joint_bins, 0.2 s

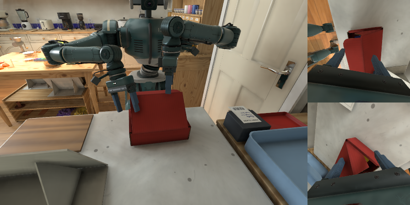R joints 83 43 -81 108 -107 76 106, 511 -127 121, 35 21 -91, -59 -70 -39, 90. L joints 97 20 -83 91 -87 99 143, 470 44 190, 6 1 -100, 95 -31 6, 81. Torso joints 381. Base. Camera 981 -83 448, -83 10 -54, 12 99 1

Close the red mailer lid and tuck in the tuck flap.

128 128 128 128 128 128 128 209 127 120 127 123 127 127 131 187 128 128 128 128
